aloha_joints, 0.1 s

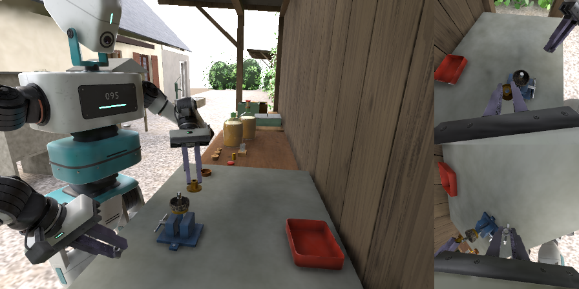R joints 53 82 -73 121 -72 48 -116, 367 -210 88, 11 63 -77, -61 -57 -56, 22. L joints 40 35 -43 135 -129 92 22, 412 54 161, 39 -44 -81, -75 -66 0, 23. Torso joints 375. Base. Camera 793 -497 473, -46 84 -28, 88 48 0
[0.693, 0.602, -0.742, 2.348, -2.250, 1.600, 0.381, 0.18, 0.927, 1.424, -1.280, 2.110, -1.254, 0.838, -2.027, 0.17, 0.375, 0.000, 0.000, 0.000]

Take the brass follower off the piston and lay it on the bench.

[0.555, 0.700, -0.735, 2.364, -2.361, 1.497, 0.406, 0.00, 0.928, 1.424, -1.280, 2.109, -1.254, 0.839, -2.027, 0.00, 0.375, 0.000, 0.000, 0.000]
